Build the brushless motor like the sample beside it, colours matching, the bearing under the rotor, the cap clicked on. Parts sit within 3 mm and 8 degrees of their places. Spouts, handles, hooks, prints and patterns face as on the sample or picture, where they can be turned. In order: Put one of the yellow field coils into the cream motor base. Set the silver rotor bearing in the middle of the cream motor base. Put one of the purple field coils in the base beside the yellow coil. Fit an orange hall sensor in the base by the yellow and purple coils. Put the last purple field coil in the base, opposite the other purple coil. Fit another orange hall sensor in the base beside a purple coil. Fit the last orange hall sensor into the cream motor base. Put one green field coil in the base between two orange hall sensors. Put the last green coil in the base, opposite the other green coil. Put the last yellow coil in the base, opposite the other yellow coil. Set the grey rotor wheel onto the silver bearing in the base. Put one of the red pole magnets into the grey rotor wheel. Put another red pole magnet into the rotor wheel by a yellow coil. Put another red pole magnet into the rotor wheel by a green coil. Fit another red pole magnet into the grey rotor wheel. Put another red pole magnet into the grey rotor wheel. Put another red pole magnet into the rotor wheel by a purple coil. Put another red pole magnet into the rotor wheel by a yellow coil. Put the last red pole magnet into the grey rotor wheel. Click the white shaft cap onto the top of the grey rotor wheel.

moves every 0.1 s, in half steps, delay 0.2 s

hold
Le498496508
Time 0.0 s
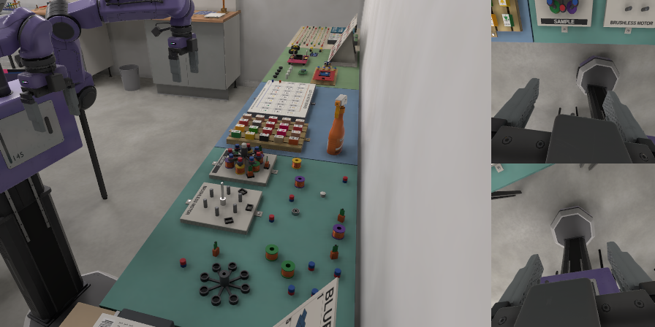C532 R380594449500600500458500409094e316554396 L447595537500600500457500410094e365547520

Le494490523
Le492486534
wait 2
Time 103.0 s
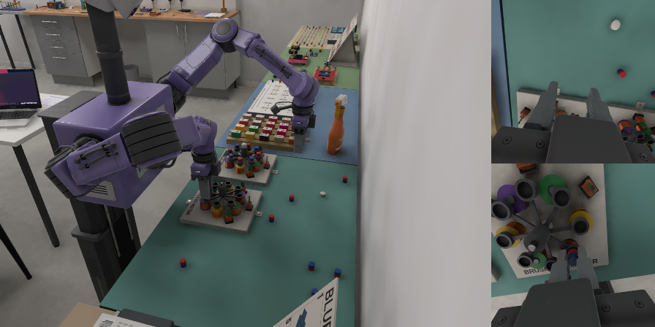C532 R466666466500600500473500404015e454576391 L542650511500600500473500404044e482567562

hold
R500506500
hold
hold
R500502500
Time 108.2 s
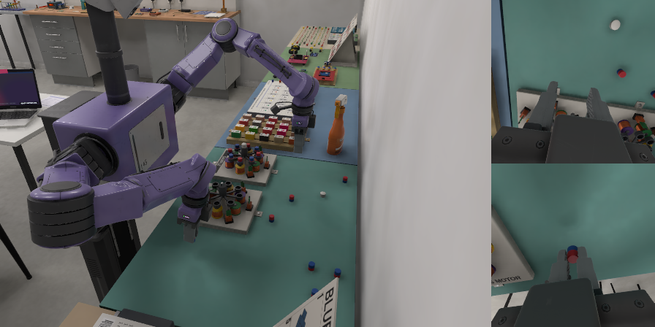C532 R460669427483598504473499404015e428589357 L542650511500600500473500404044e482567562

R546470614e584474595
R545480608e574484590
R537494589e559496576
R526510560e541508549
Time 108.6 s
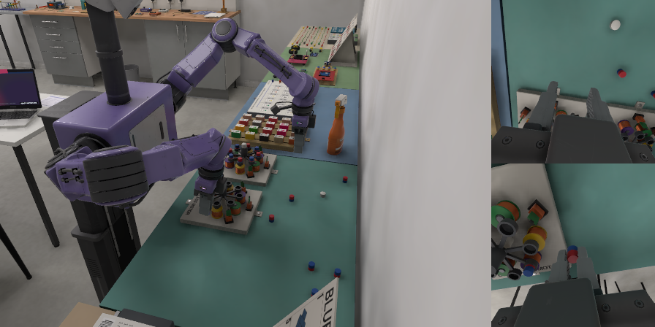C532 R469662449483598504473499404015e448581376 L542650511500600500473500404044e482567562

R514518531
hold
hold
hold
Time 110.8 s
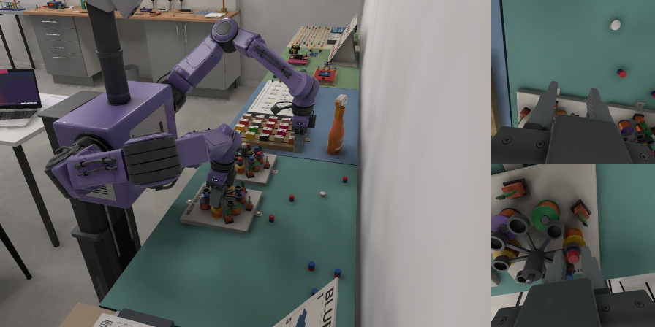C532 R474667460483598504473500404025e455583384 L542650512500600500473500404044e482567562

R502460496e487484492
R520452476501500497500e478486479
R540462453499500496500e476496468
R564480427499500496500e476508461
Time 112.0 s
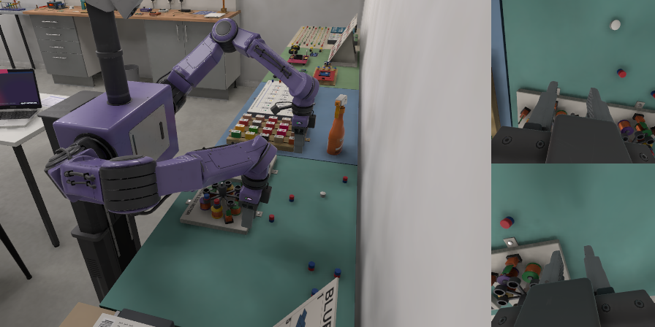C532 R502663428490599503473500404032e448589371 L542650511500600500473500404044e482567562

R587518401497500492500e509534496
R586520402497500492500
R587520404497500492500
R589520403497500492500
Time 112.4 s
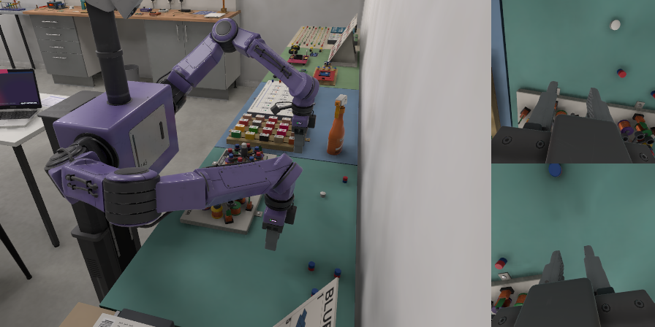C532 R517667411493600502473500404032e449595370 L542650511500600500473500404044e482567562

R587522404497500492500
R580528411497500492500e529542524
R569534424497500492500e534546528
R549536447e523540523
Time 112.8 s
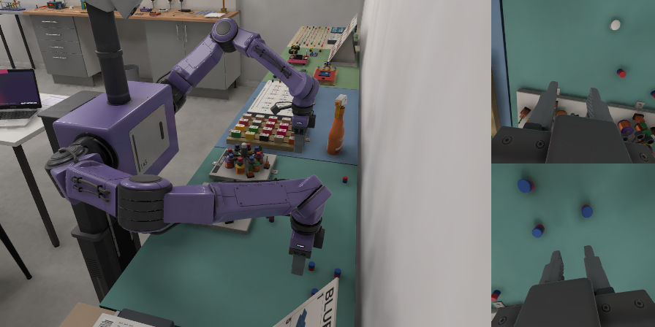C532 R532671394497600501473500404032e454600373 L542650511500600500473500404044e482567562

R530534470
R515522490
R506510498
hold
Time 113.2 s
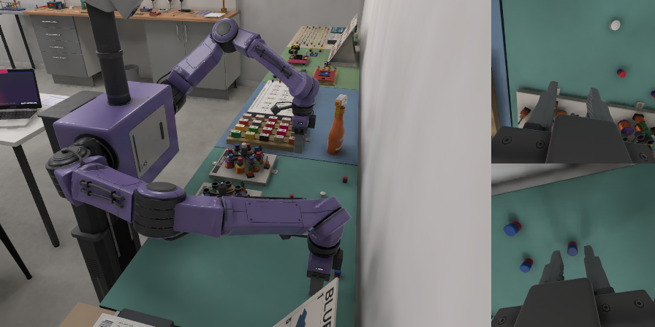C532 R538676387499600500473500404032e457606376 L542650511500600500473500404044e482567562

R500500500499500498500
R500500500
hold
hold
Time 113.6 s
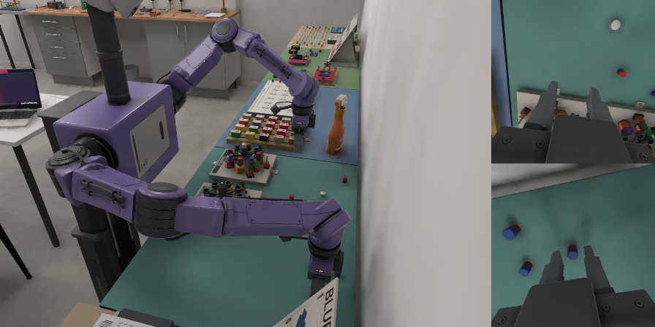C532 R539677387500600500473500404032e457606377 L542650511500600500473500404044e482567562

R499508503
R496516505
R495524503
R498524501
R500518500
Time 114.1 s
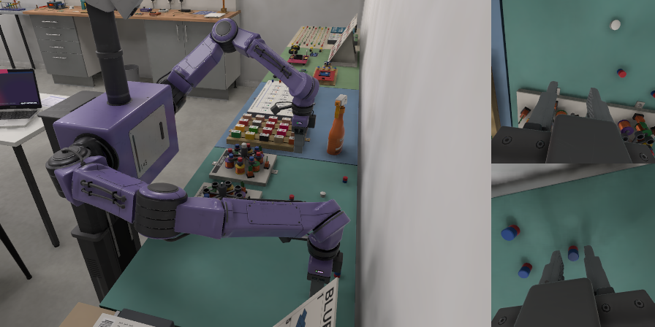C532 R539679387500600500473500404032e457607377 L542650512500600500473500404044e482567562

hold
hold
hold
R498500501500500500468
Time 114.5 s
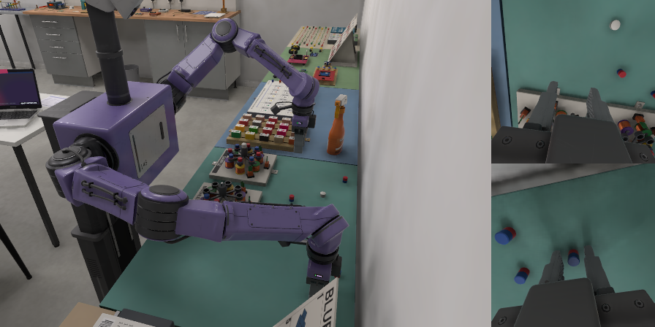C532 R538681387500600500473500404032e457608377 L542650511500600500473500404044e482567562

hold
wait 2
R500492500
R497480502
R486466519
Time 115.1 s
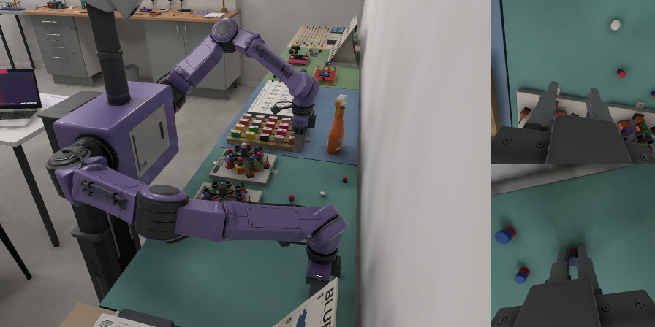C532 R538681388500600500473500404015e457608377 L542650511500600500473500404044e482567562

R469454543
R449454571e471460472
R435458588e471462472
R425466602
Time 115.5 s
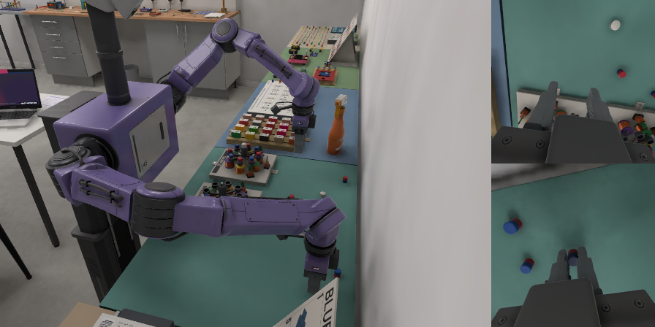C532 R536677390500600500473500404015e456604375 L542650511500600500473500404044e482567562

R421472608
R420476610
R420476610e489464502
R420476610e496468508
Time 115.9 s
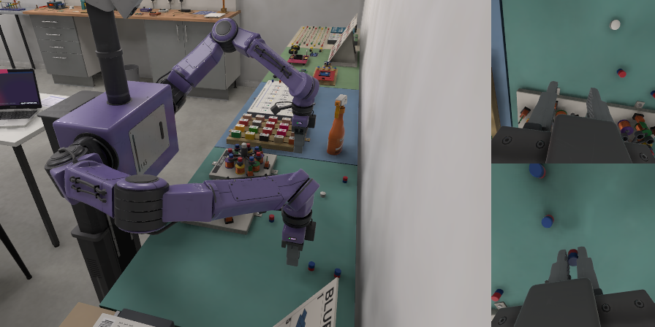C532 R524670407501600499473499404015e451597371 L542650511500600500473500404044e482567562

R420476610e500468514
R420478610e506466523
R420478610e509464530
R420476610e510460536
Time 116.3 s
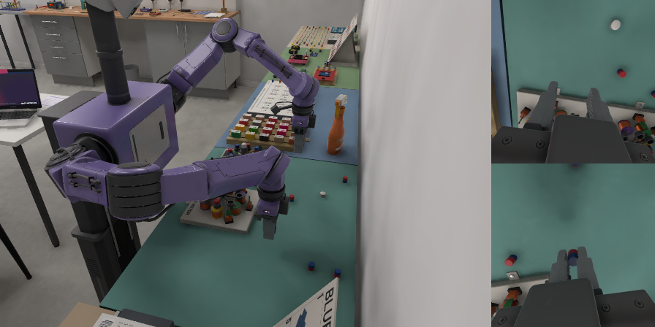C532 R509666428500600499473499404015e450589373 L542650511500600500473500404044e482567562

R420476610e515462543
R423482606e518466548
R428494600
R442506581
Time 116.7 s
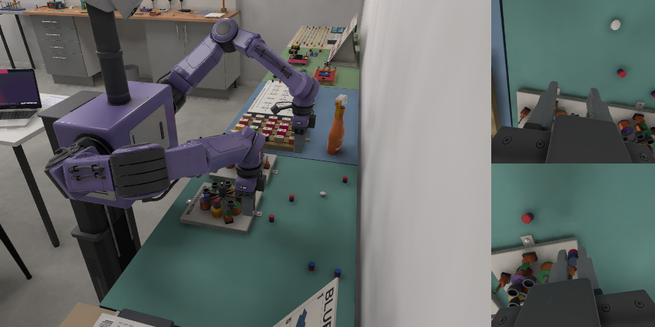C532 R495662447500600499473499404015e452582381 L542650511500600500473500404044e482567562

R461518553
R479520529
hold
R497506502
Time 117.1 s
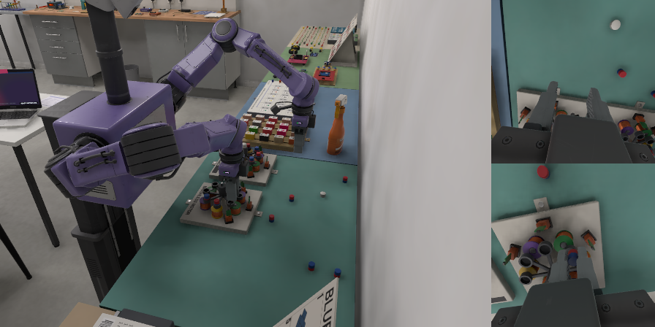C532 R486663460500600499473499404015e455580388 L542650512500600500473500404044e482567562

hold
hold
hold
R500504500
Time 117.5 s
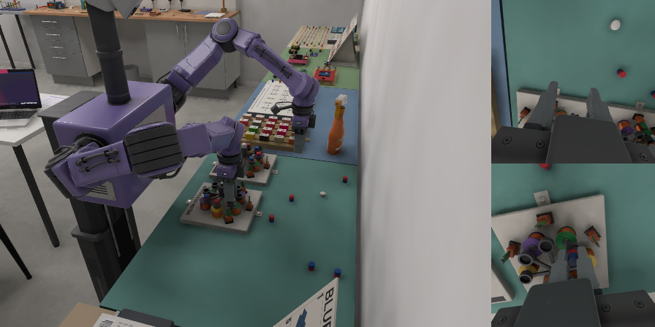C532 R485664461500600500473500404015e456580388 L542650511500600500473500404044e482567562

R500508500
R500512500
R500512500
R500516500502500499500e505514497
R497520499e505516497
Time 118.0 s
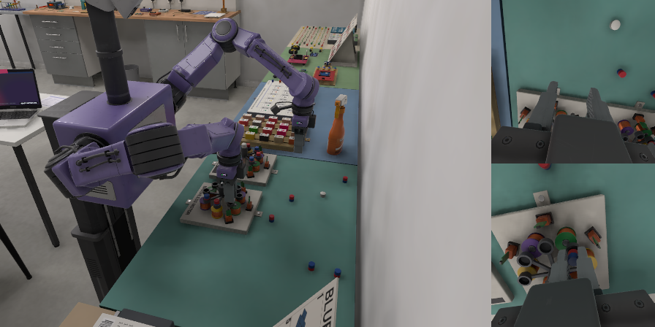C532 R485666461500600500473500404015e456581388 L542650511500600500473500404044e482567562

Re503510498
hold
R499510498
hold
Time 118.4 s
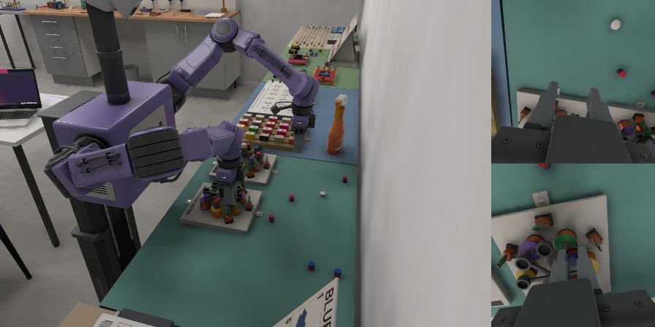C532 R485667461501600500473501404015e456582388 L542650512500600500473500404044e482567562

hold
R499504498
R499500498498500501510
hold
hold
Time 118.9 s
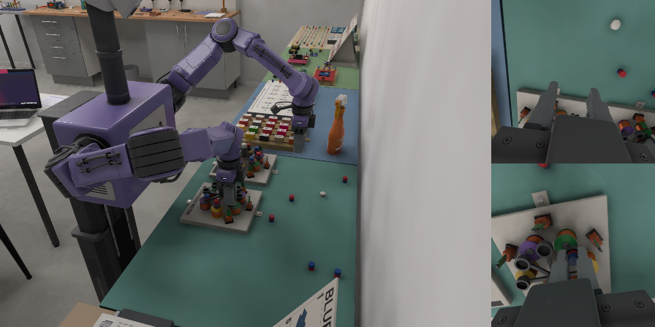C532 R485668461501600501473501404015e456582388 L542650512500600500473500404044e482567562

R500498500
R498494501
R498476501
R503456498e489488491
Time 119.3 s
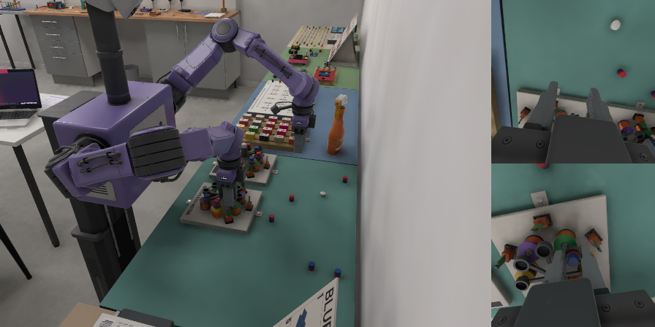C532 R485668461500600500473500404025e456582388 L542650511500600500473500404044e482567562

R522446480e482488481
R542452459e481496472
R567476435e485510464
R584500418e491526462
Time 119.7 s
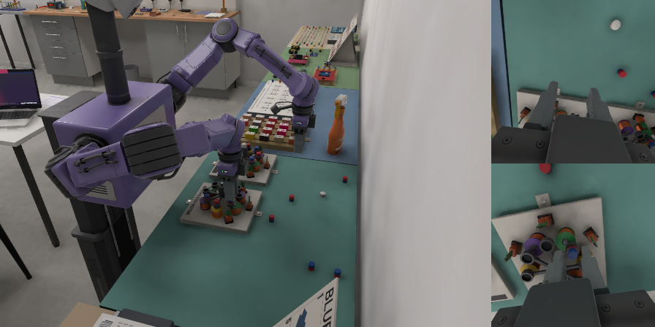C532 R488660458500600500473500404025e454580385 L542650512500600500473500404044e482567562

R593518409e498538465
R596526407500500500507e501540473
R596528407e504542478
R596528407e507542485
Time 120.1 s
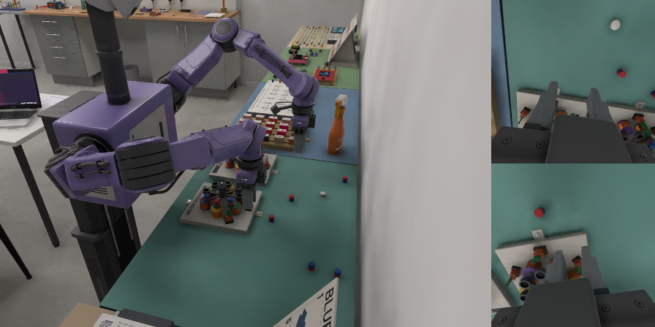C532 R503661443500600500473500404031e453585380 L542650511500600500473500404044e482567562

R595528406e512542492
R597528404e514542500
R598528406e520546508
R596530410e524546517
